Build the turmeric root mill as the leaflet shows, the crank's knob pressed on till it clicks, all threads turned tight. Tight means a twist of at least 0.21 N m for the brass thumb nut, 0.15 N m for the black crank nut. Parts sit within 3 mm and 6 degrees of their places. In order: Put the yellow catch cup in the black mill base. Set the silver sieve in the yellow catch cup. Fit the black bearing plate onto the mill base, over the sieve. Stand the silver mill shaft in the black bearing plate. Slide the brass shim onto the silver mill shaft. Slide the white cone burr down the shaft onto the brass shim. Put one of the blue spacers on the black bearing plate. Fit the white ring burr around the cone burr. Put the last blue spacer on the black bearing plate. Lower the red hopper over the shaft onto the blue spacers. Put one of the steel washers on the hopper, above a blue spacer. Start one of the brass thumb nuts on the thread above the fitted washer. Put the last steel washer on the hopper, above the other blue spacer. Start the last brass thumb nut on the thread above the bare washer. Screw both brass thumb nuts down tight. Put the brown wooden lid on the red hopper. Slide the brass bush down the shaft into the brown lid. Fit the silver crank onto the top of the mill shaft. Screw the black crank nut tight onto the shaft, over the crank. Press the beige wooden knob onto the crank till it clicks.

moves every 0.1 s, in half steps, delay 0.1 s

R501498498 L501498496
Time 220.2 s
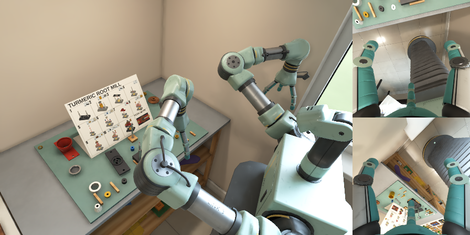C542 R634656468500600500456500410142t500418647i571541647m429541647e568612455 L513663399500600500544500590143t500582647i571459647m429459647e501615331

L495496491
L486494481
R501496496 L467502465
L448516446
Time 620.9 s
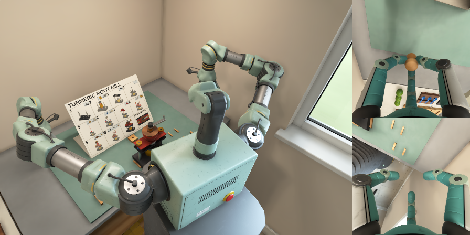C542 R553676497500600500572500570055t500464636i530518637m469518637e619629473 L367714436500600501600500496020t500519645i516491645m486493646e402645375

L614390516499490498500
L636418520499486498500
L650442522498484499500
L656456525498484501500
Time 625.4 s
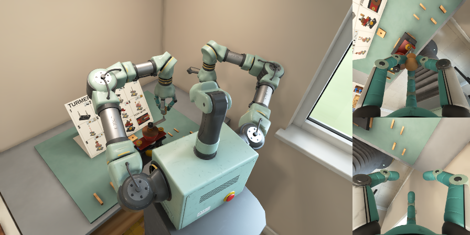C542 R553676497500600500572500570055t500464636i530518637m469518637e618629473 L502676461500600500593500537020t500519645i516491645m486492646e450614414

L499516496
L499512496
L499506496
L499502496
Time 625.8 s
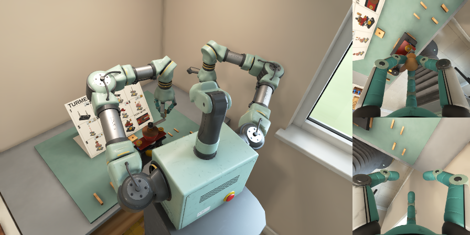C542 R553676497500600500571500570055t500464636i530518637m469518637e618629473 L502680460500600500593500537020t500519645i516491645m486492646e449617414

hold
hold
hold
L499504496
L499510496
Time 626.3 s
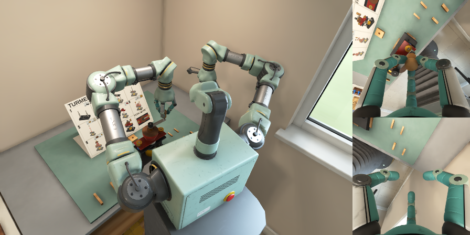C542 R553676497500600500572500570055t500464636i530518637m469518637e618629473 L502680460500600500593500537020t500519645i516491645m486492646e449617414

L499514496
L499512496
hold
L499502496
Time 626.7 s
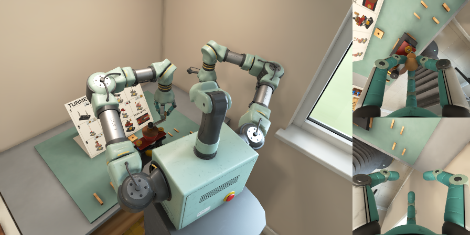C542 R553676497500600500572500570055t500464636i530518637m469518637e618629473 L502683460500600500593500537020t500519645i516491645m486493646e448618415

hold
hold
L499500498t500477486i473517480m528516479
L498502501t500468477i463522466m538521465
L496506501t500467477i462523465m538522464
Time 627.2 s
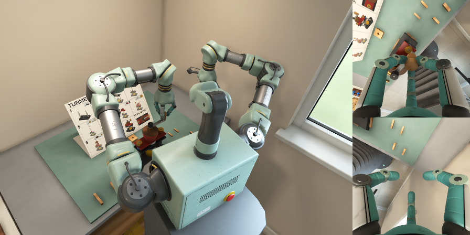C542 R553676497500600500571500570055t500464636i530518637m469518637e618629473 L502683460500600500593500537019t500518645i516491645m487493645e448619415

L496508499t500468478
L497508497
L499510496t500471481i464523468m535521468
L499512496t500476485i469520476m529518476
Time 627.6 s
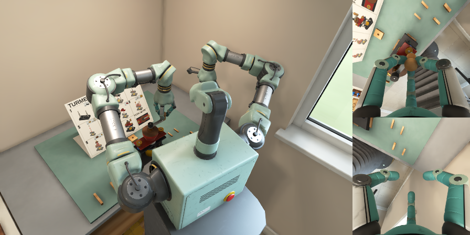C542 R554676497500600500572500570055t500464636i530518637m469518637e618629473 L502685461500600500593500537018t500518644i516491645m488492645e448620415

L499514496t500473483i466521472m532520473
L496516495t500470480i463522467m535521468
L496518495t500467478i462522465m535521467
L496522495i462522466
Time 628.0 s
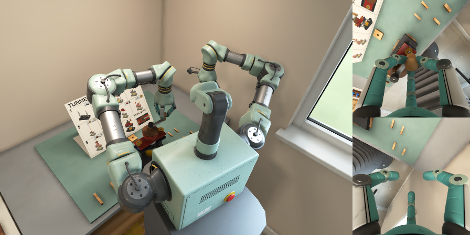C542 R554676497500600500572500570055t500464636i530518637m469518637e618629473 L502685461500600501593500537017t500518644i515492645m489493644e448620415

L496524495498500499500m534522468
L497526497t500468479i462522466m535521467
L498498499500500500500
hold
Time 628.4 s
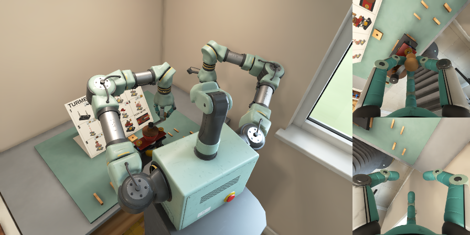C542 R554676497500600500572500570055t500464636i530518637m469518637e618629473 L502687461500600500593500537016t500518644i514489644m492493642e448621416

hold
L501498496
hold
hold
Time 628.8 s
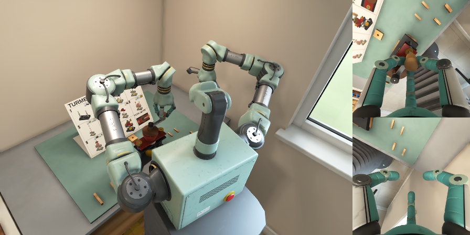C542 R553676497500600500571500570055t500464636i530518637m469518637e618629473 L502686461500600501593500537016t500518644i514488645m492493643e448621415

hold
L499494490498500499500
L498490486
L498488486
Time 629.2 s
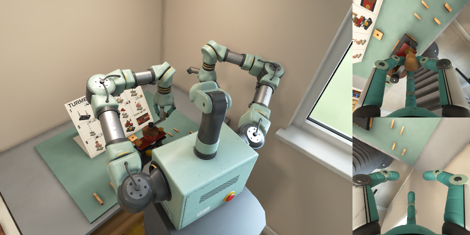C542 R553676497500600500572500570055t500464636i530518637m469518637e618629473 L502686461500600500593500537016t500518645i514489645m492493643e448621415

hold
L500494494
hold
hold
Lt500475486i470520476m527518477
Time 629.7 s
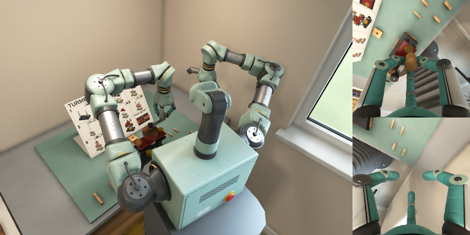C542 R553676497500600500572500570055t500464636i530518637m469518637e618629473 L502685459500600500593500536016t500518644i514489645m492492643e447620415

Lt500491496i488508494m511507494
Lt500501500i501500500m499500500
Lt500502500i501499500m499499500
Lt500502499i502499499m498499499
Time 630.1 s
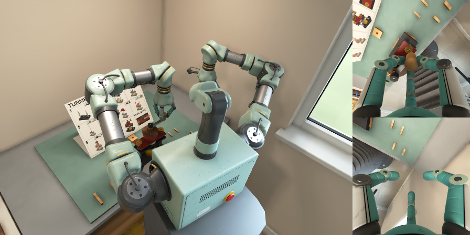C542 R553676497500600500572500570055t500464636i530518637m469518637e618629473 L502685459500600500593500536019t500520645i515488646m490492644e447620415

Lt500503499i502498499m497498499
Lt500510500i509496500m487493501
Lt500510501i509497501m486494502
Lt500506502m489496503
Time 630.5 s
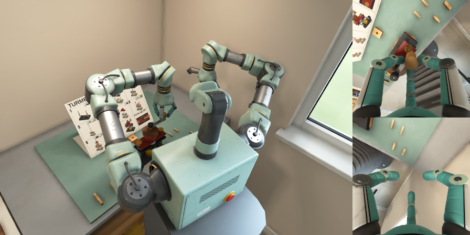C542 R553676497500600500572500570055t500464636i530518637m469518637e618629473 L502685459500600500593500537029t500525645i519486645m486489644e447620415

Lt500501502i503500501
L499494496t500499501m497499501
L499480496
L494462493
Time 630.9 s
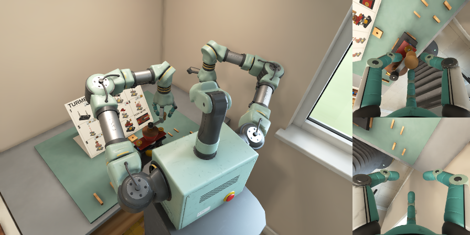C542 R553676497500600500572500570055t500464636i530518637m469518637e618629473 L502685459500600500593500537045t500531647i526484646m475485646e447620415

L472442483
L446430470
L408434453
L379444440
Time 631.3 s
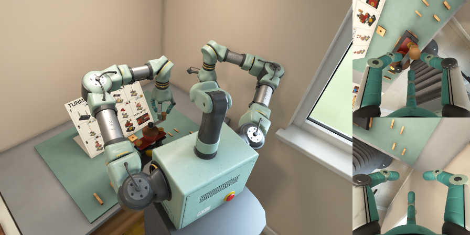C542 R554677497500600500572500570055t500464636i530518637m469518637e618629473 L498677458500600500593500537045t500531647i526484646m474485646e445615411

L362456431
L357462428
L359464427
L364464430
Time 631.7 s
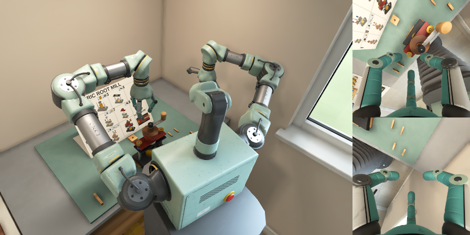C542 R553676497500600500571500570055t500464636i530518637m469518637e618629473 L476668447501600500593499537045t500531647i526484646m474484646e427609395

L378468436
L396472446
L422480459
L446484471
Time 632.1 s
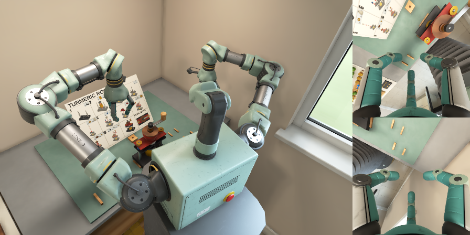C542 R553676497500600500572500570055t500464636i530518637m469518637e619629473 L454663435501600500593499537045t500531647i526484646m474484646e415608376

L471490485
L488494493
L499498496501500502500
hold
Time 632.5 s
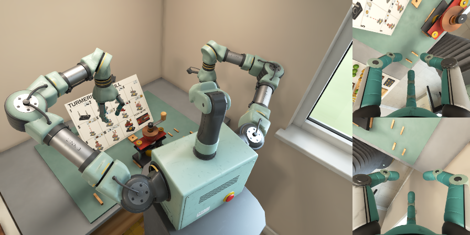C542 R553676497500600500572500570055t500464636i530518637m469518637e619629473 L447661432501600500593499537045t500531647i526484646m474484646e412607370

hold
hold
hold
hold
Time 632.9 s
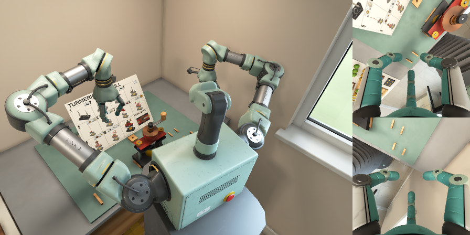C542 R553676497500600500572500570055t500464636i530518637m469518637e619629473 L447661432500600500593500537045t500531647i526484646m474484646e412607370

hold
hold
hold
hold
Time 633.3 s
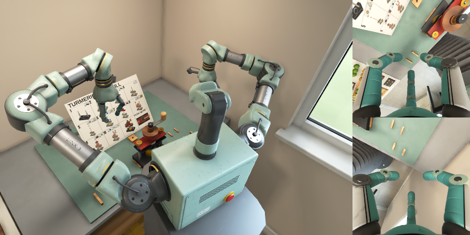C542 R553676497500600500571500570055t500464636i530518637m469518637e619629473 L447661432500600500593500537045t500531647i526484646m474484646e412607370

hold
hold
hold
hold
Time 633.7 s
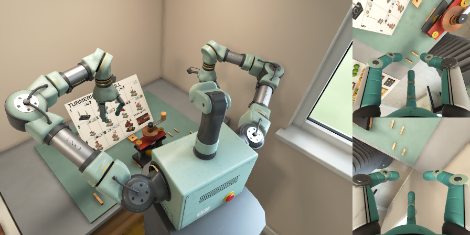C542 R553676497500600500572500570055t500464636i530518637m469518637e619629473 L447661432500600500593500537045t500531647i526484646m474484646e412607370

done
